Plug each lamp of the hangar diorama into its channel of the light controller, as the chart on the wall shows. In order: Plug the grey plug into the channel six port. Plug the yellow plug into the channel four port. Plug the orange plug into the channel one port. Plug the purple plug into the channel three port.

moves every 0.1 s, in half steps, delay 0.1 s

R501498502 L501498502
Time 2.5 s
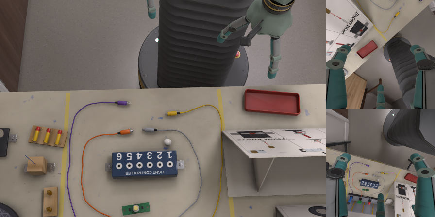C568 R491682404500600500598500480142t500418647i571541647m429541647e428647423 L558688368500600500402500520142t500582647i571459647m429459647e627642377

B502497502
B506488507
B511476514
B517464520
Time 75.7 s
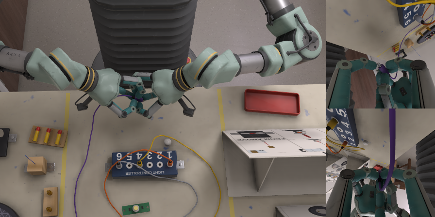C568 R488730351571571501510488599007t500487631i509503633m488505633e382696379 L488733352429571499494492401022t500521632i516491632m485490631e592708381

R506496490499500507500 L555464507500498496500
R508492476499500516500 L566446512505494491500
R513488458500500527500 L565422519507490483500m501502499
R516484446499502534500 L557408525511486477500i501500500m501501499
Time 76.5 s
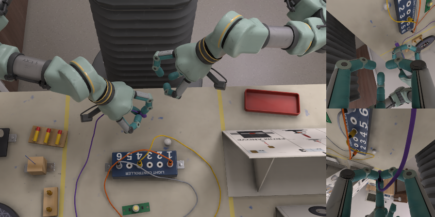C568 R491728336547588501514492599007t500487631i509503633m488505633e402678364 L507708358447585497506500400024t500521632i517490632m483490632e601680379

R518482433498502541500 L578426522512486474500i501500501
R518484433498502541500 L594446514508490480500
R518486433498502541500 L606466508506492486500
R519494435498502541500 L605478504505494488500t500500501
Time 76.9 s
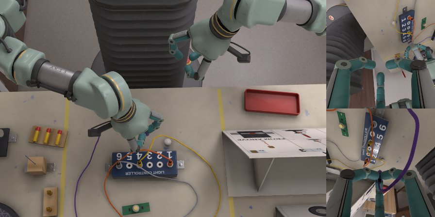C568 R493726325525597501516495599007t500488631i507505633m487504633e417669359 L520696361460591498515504401025t500521632i518490633m482490633e605669381

R516522446499502534500 L590484502505496491500
R512554461498500528500 L568488502504498494500
R501578479499500516500 L537492502
R497582495
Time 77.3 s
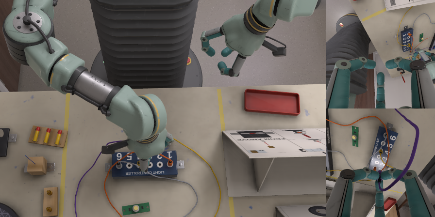C568 R496729314503600501518499598007t500488631i507505633m487504633e438664357 L538693361465594499518506402026t500521633i518490633m482490633e615665391

R495566503
R496546506
R500522504t500518486i475485472m529487472
R500508504
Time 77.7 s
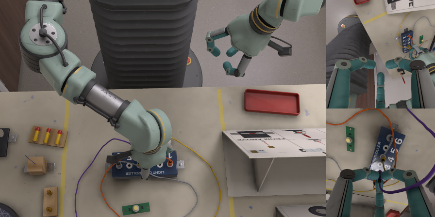C568 R495743313500600501518499598007t500488631i507505633m487504633e441672357 L539693361466594500518507402026t500521633i518490633m482490633e616665393

hold
hold
hold
hold
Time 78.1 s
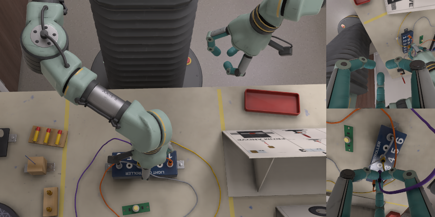C568 R496744313500600500518500598007t500488631i508505633m487504633e441672357 L539693361465594500518506402026t500521633i518490633m482490633e616665393

hold
L496498502
R497496504
hold
L496498502
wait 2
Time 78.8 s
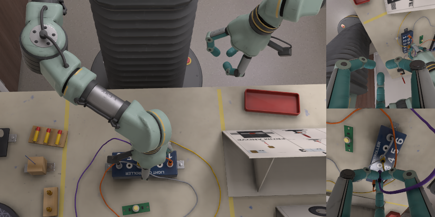C568 R496744313500600500518500598007t500488631i508505633m487504633e441672357 L539693361465594500518506402026t500521633i518490633m482490633e616665392

hold
R496512502
R494524501499500498500
R495530503
R496524502
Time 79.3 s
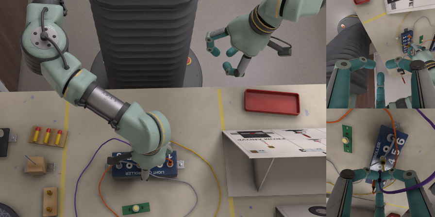C568 R495747313500600500518500598007t500488631i508505633m487504633e440675357 L539693361465594500518506402026t500521633i518490633m482490633e616665392

R497520504 L496496502
R497518504
hold
R496504502
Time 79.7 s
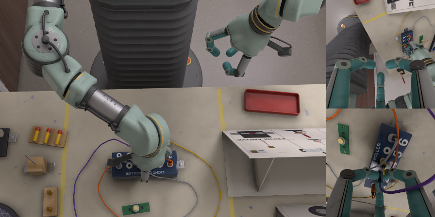C568 R495750313501600500518500598007t500488631i508505633m487504633e441677357 L539693361465594500518506402026t500521633i518490633m482490633e615665392

hold
hold
R496508502
R496516502
R496524502
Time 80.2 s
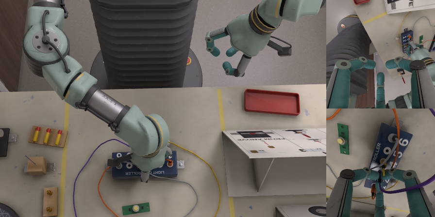C568 R495751313501600500518500598007t500488631i508505633m487504633e441677357 L539693361465594500518506402026t500521633i518490633m482490633e615665392

R497528504
R497526504
hold
hold
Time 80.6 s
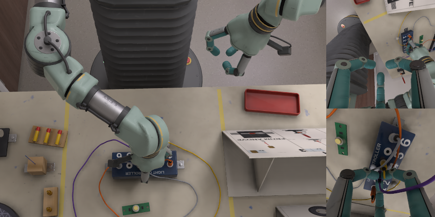C568 R495753313501600499518500598007t500488631i508505633m487504633e441679357 L539693361465594500518506402026t500521633i518490633m482490633e615665392

hold
R497508504
R497500504
R497496504
R497494504
hold
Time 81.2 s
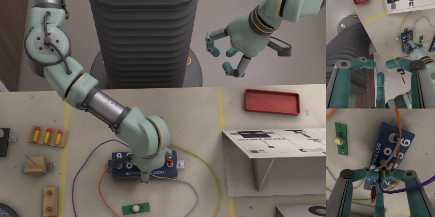C568 R495752313501600500518500598007t500488631i508505633m487504633e441678357 L539693361465594500518507402026t500521633i518490633m482490633e615665392

hold
hold
R497500504t500518486
R497506504t500512491i482489481m522490481
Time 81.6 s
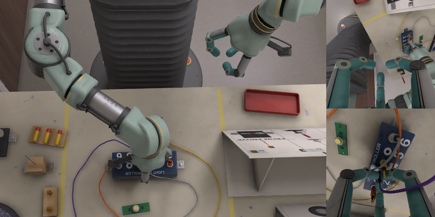C568 R495752313500600500518500598007t500488631i508505633m487504633e441678357 L539693361465594500518506402026t500521633i518490633m482490633e615665392

Rt500501498i497498493m508499493
Rt500492502i509505499m496505499
Rt500491502i511506500m494507499
Rt500491503i512507502m493508501
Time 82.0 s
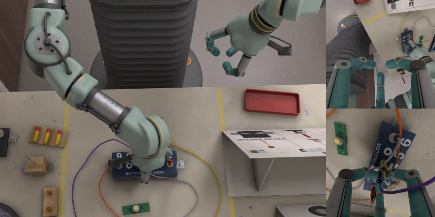C568 R496753313501600500518500598013t500484631i511506631m486506631e441679357 L539693361465594500518506402026t500521633i518490633m482490633e615665392

Rt500497501i509505502m494506501
Ri507504501
Ri504502501m498502501
hold
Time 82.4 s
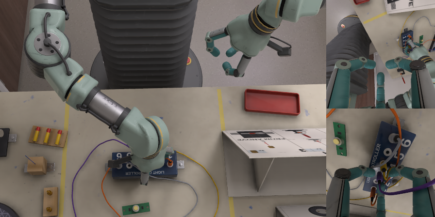C568 R495753313500600500518500598031t500479633i522513633m480513632e441679357 L539693361465594500518506402026t500521633i518490633m482490633e615665392

Ri500500501m500500501
R497486504m500499501
R497472504i499499500m501498500
R496444502i498499500
R497422504i497498500m501498500
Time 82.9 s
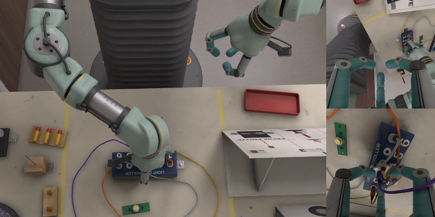C568 R495752313500600500518500598031t500479633i522513633m480512633e441678357 L539693361465594500518507402026t500521633i518490633m482490633e615665392

R493396508m501499500
R486386516501500497500
R462388532501500493500i499499499
R442402551501500488500
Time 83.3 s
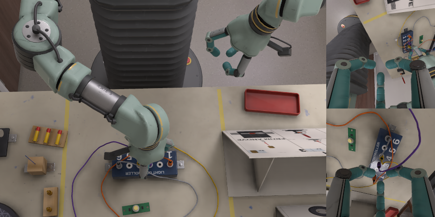C568 R494733315501600500518500598027t500479633i519511633m481511633e434663357 L539693361465594500518507402026t500521633i518490633m482490633e615665392

R421418566500498487500
R414430574501498484500
R409438578501498484500
R410442580503498483500
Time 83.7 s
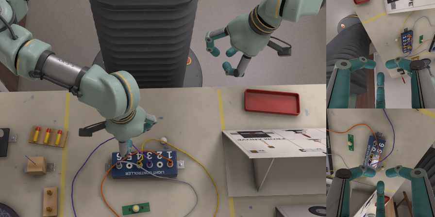C568 R483719324509600499517499599027t500479633i518510632m481511633e416657360 L539693361465594500518507402026t500521633i518490633m482490633e615665392

R410442580503498483500
R412442579503498483500
R411440577501500484500
R409440578502500486500
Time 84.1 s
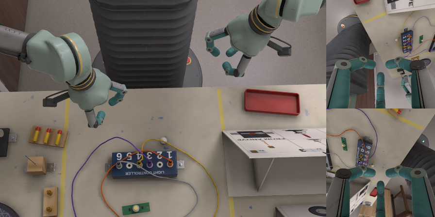C568 R465708340521598500515497599027t500479633i518510632m481511633e387655373 L539693361465594500518507402026t500521633i518490633m482490633e616665392

R409440578502498486500
R413444576501498484500
R425450566502498486500
R441462552501498488500
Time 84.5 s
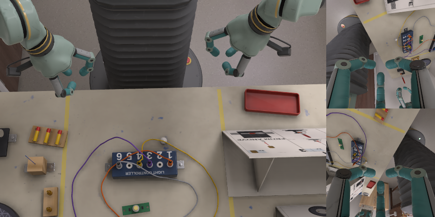C568 R451698353529596499515496599027t500479633i518510632m481511633e373654385 L539693361465594500518507402026t500521633i518490633m482490633e616665392

R466476530502498495500
hold
R500496504
hold
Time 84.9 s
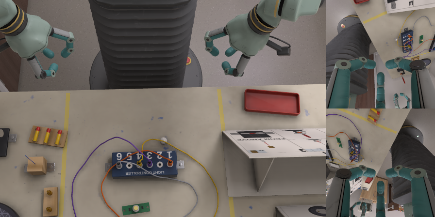C568 R443693359534594500514495599027t500479633i518510632m481511633e365655394 L538693361466594500518506402026t500521633i518490633m482490633e615665392

hold
hold
hold
R501498502
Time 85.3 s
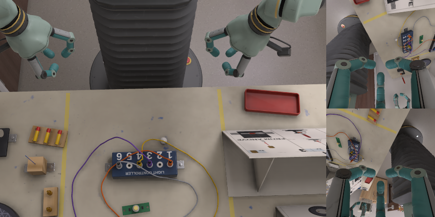C568 R443693359534594501514495599027t500479633i518510632m481511633e365655394 L539693361466594500518506402026t500521633i518490633m482490633e615665392

R503498501
hold
hold
hold
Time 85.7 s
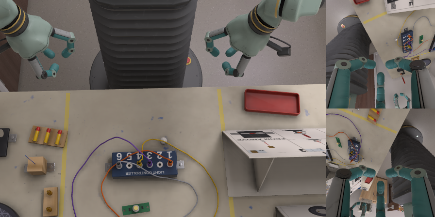C568 R444693359534594501514494599027t500479633i518510632m481511633e365655394 L539693361466594500518506402026t500521633i518490633m482490633e615665392

hold
hold
hold
hold
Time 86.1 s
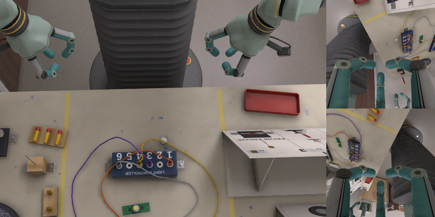C568 R444693359534594501514495599027t500479633i518510632m481511633e365655394 L539693361466594500518506402026t500521633i518490633m482490633e615665392

hold
hold
hold
hold
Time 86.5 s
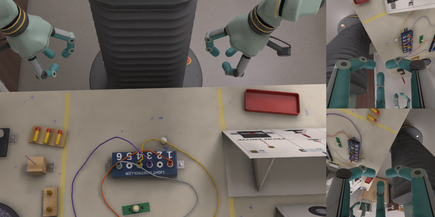C568 R444693359534594501514494599027t500479633i518510632m481511633e365655394 L539693361466594500518506402026t500521633i518490633m482490633e615665392

done
